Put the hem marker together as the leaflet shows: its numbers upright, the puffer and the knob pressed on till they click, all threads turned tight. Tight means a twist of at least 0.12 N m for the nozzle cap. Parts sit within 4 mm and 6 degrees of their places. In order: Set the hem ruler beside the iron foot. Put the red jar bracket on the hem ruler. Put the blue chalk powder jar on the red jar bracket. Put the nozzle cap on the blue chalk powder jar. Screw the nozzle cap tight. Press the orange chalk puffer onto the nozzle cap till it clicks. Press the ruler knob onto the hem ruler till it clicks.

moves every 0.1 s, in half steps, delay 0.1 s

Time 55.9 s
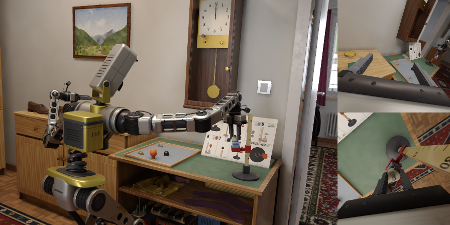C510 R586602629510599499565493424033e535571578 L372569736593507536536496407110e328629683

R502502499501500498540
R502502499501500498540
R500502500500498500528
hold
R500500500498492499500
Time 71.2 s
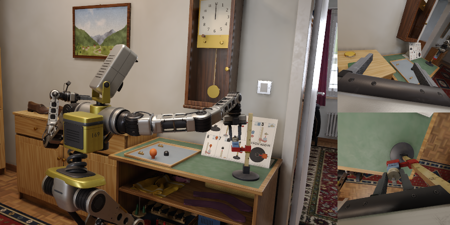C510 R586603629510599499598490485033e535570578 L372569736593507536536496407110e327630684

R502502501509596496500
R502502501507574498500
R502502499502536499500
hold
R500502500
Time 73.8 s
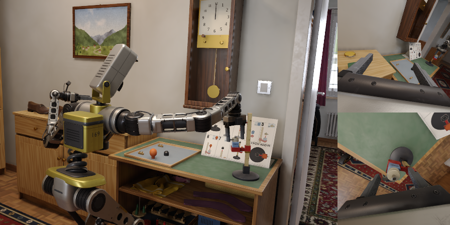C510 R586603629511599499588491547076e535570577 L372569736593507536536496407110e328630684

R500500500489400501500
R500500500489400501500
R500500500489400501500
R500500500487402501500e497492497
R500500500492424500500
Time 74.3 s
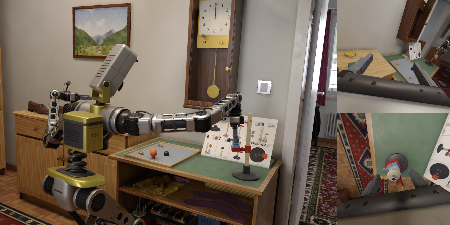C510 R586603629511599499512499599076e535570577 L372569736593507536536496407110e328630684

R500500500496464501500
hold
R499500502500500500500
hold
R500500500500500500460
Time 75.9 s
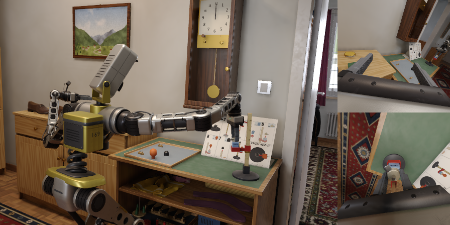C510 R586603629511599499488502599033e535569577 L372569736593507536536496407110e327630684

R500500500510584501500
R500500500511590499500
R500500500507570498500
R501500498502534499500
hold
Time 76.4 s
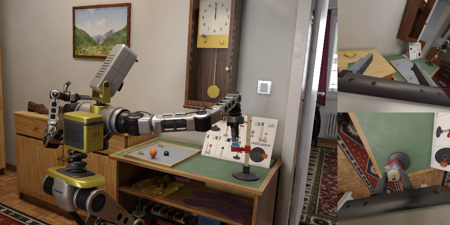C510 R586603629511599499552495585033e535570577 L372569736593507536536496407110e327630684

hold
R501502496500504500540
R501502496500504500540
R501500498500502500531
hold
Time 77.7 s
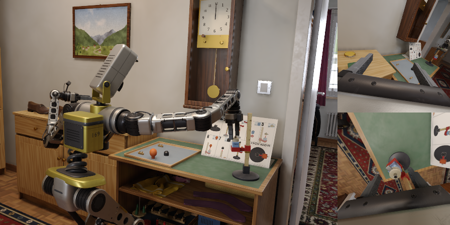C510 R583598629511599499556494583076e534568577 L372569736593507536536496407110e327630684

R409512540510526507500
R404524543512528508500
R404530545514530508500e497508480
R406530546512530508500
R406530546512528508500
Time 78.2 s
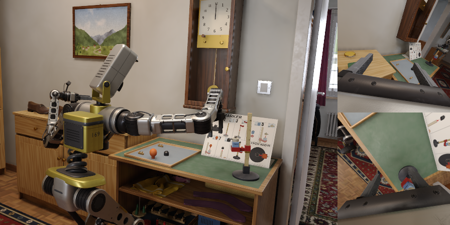C510 R559600640507600508574490567076e534571572 L372569736593507536536496407110e327630684

R403530547514528510500
R403530547514530510500
R406530546514530508500
R406530546512528508500
R406530546512528508500e504498528
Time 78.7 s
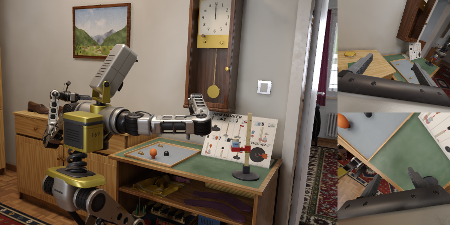C510 R533608653504598518590489543076e534573573 L372569736593507536536496407110e327630684

R406530546514528508500
R406526546514528508500
R408528546512528510500
R408528544512528508500
R408528544512528508500
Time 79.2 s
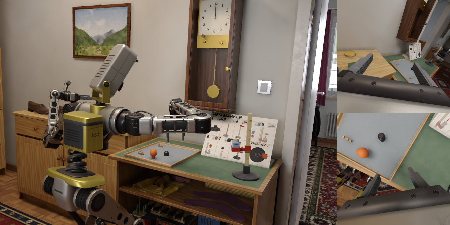C510 R507616665503596528598492516076e536573584 L372569736593507536536496407110e327630684

R409528542512528508500e494502579
R418524539512526508500
R430520534510524507500
R442518529509518505500
R454514522507514504500
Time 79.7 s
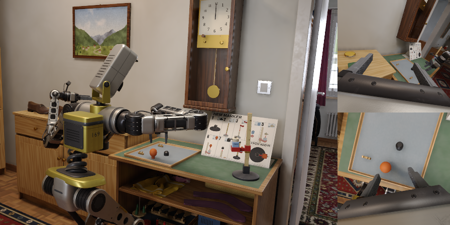C510 R484623676505592538600498490076e533575606 L372569736593507536536496407110e327630684

R476506510
R495502503
R500500500500500500500
hold
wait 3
R500526506500500500490
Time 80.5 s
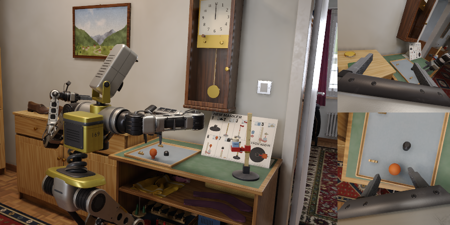C510 R478625679506591540599500484076e531576612 L372569736593507536536496407110e327630684

R501552511
R502560513
R503556511
R502548509
R502538509e496514505
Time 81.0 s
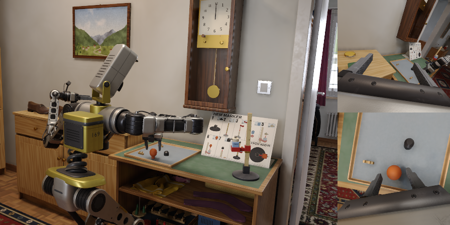C510 R478637681506591540599500484066e531583614 L372569736593507536536496407110e327630684

R501522504
hold
R500500500
hold
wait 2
R500500500500500500460
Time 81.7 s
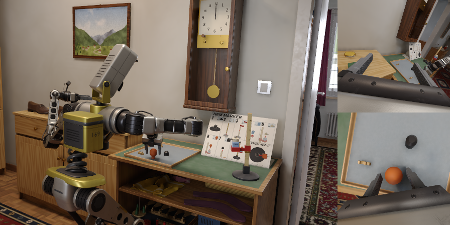C510 R478642683506591540599500484066e530585615 L372569736593507536536496407110e328630684

R500500500500500500460
R500500500500500500460
R500500500500500500490
R500500500500500500490
R500500500500500500490
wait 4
R500468500
R507438498500502500500
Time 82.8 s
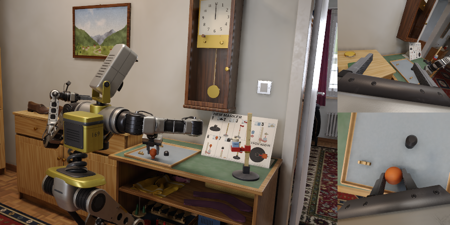C510 R478642683506591540599500484044e530585615 L372569736593507536536496407110e328630684

R532426484500514500500
R557430469501526498500
R576442462501534498500
R585456458501538498500e516476432
R588462455501538498500e513474425
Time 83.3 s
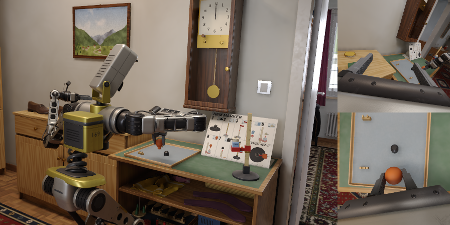C510 R489625677514591539595500467044e534577605 L372569736593507536536496407110e328630684

R586462454501538498500e508482429
R586462454500538500500e502490436
R588462455500540500500e499488437
R586462454501540498500
R586462454501538498500
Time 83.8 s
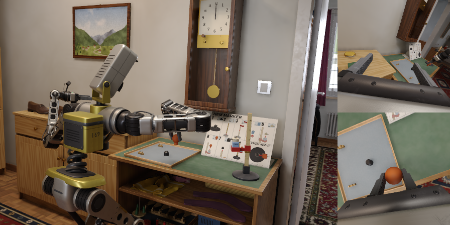C510 R514614664528591532576500435044e535572585 L372569736593507536536496407110e327630684

R586462454501538498500
R586462454501538498500
R584462454499538498500
R584460454499540498500
R585460452501540498500
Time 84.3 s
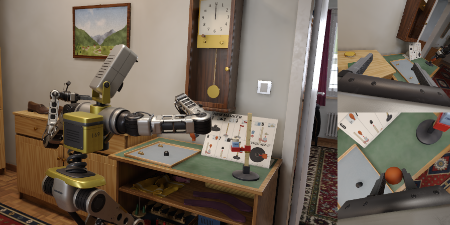C510 R537603652538590520548499412044e534571573 L372569736593507536536496407110e327630684

R585462452501538498500
R584462454501538496500e496490486
R584462456501538496500
R577464456501536498500
R570468460501532498500
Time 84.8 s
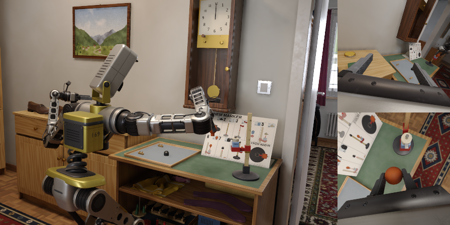C510 R561593638545589506513500401044e533570568 L372569736593507536536496407110e327630684

R557472469501526498500
R543480475501520498500
R525490486499512498500
R507496496
hold
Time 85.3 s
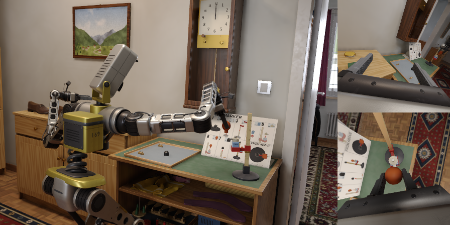C510 R574586630545589496490500400044e533569570 L372569736593507536536496407110e327630684

hold
hold
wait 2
R523500498
R545502494502500501500
R552504494
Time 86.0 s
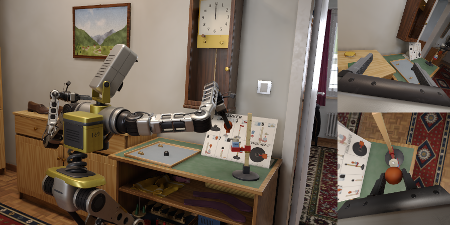C510 R578586630545589495490500400044e533568570 L372569736593507536536496407110e327630684

R547506495
R530510498
R513514499
R502514499
R500514500
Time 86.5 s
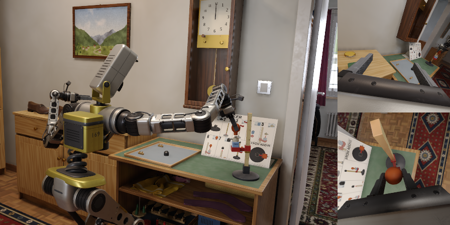C510 R586589629545589496490500400044e534569572 L372569736593507536536496407110e327630684

R500516500
R500518500
R500512500
hold
hold
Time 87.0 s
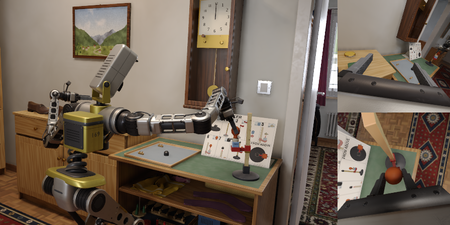C510 R586593629546589496490500400044e533570570 L372569736593507536536496407110e327630684

R501506498
R502512499
R502516501
R502522501
R504526499
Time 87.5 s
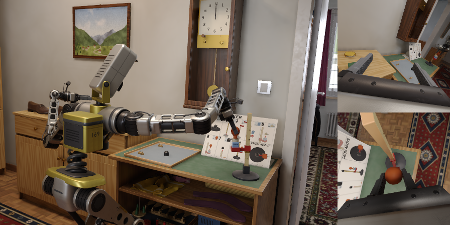C510 R586593629546589496490501400044e533571570 L372569736593507536536496407110e327630684

R505528497
R507530498
R507530498
R507532498
R507528498
R507518498
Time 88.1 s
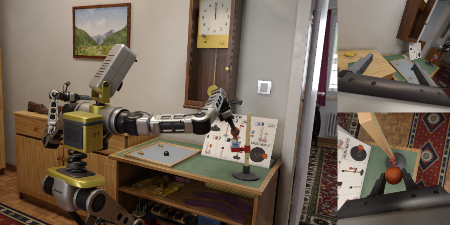C510 R586594629547588497490501400044e533571569 L372569736593507536536496407110e327630684

R507506498
R505494497
R502486499
R500486500
R498488501
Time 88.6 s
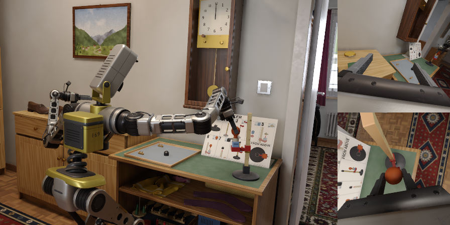C510 R586592629545589496490500400044e534570571 L372569736593507536536496407110e327630684

R500494500
hold
hold
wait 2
R500504500
R500510500
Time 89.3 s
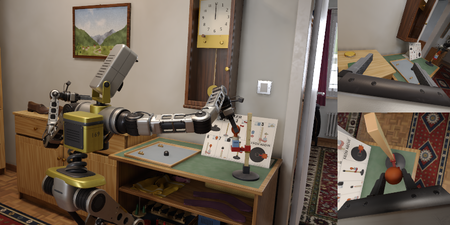C510 R586591629545589496490500400044e534570571 L372569736593507536536496407110e327630684

R500512500
R500508500
R500504500
R500502500
hold
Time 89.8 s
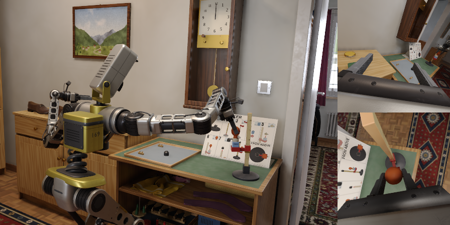C510 R586593629545589496490500400044e534571570 L372569736593507536536496407110e327630684

hold
R500502500500500500522
hold
hold
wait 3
R485474500e498486499
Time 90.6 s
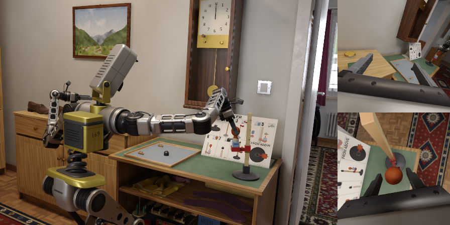C510 R586593629545589496490500400066e534571570 L372569736593507536536496407110e327630684

R469452508500498500500
R444460529500488500500
R425484549499478502500
R418504562499472502500
R417518565499470502500
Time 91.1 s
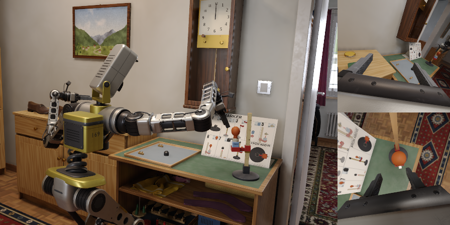C510 R573586637545589501502500400066e533568572 L372569736593507536536496407110e327630684

R416526567499470502500
R415526569499470502500
R418528568499470502500e504496537
R418532566499470502500e503492534
R419538564499470502500e503500540
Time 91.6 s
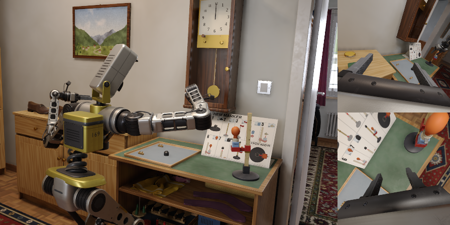C510 R550593655543589513530500405066e535568580 L372569736593507536536496407110e327630684

R421542565499468502500e502506542
R423548563499468502500
R425550559499470502500
R427556558499470502500
R428560556499470502500
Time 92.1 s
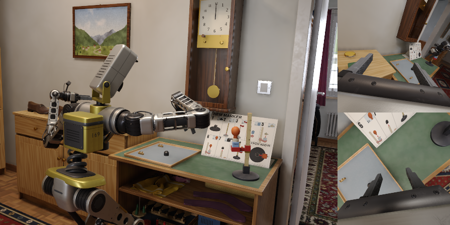C510 R528606672536590524556499417066e535569592 L372569736593507536536496407110e327630684

R428562556500470500500
R428562556502470501500
R430560555501470502500
R433558553499470502500
R438554549500474500500e483516553
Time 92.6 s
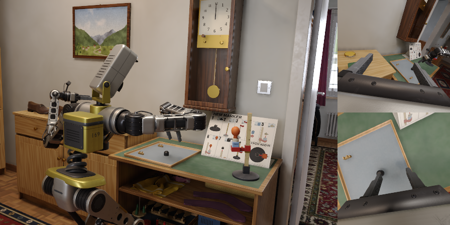C510 R508623688527591533577500437066e533576608 L372569736593507536536496407110e327630684

R447546539500478500500e483512543
R461534528499482502500e487516530
R473524521499488502500
R486510513502494501500
hold
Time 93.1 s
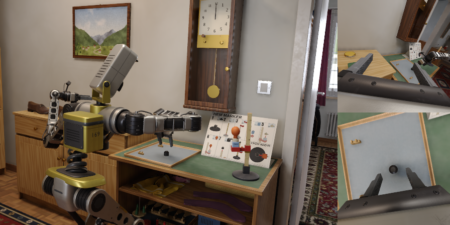C510 R497633697521591536587500451066e529580619 L372569736593507536536496407110e327630684

hold
hold
hold
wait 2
R503522505500500500488
R504544509
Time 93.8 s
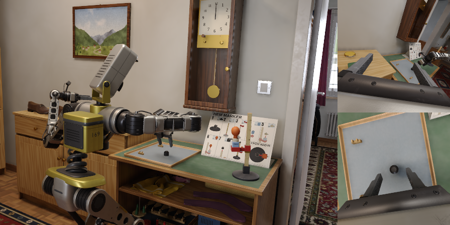C510 R497633697521591537587500451066e529581619 L372569736593507536536496407110e327630684

R504552509
R505548510
R505542510
R502532507
R501518502
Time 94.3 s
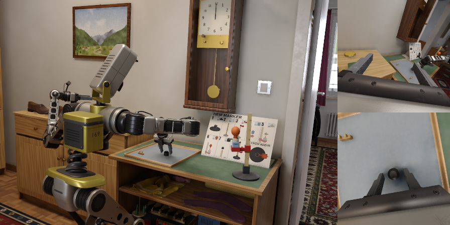C510 R498646700521591537587500451054e527587620 L372569736593507536536496407110e327630684

hold
hold
R500500500
R500500500500500500460
R500500500500500500460
R500500500500500500465
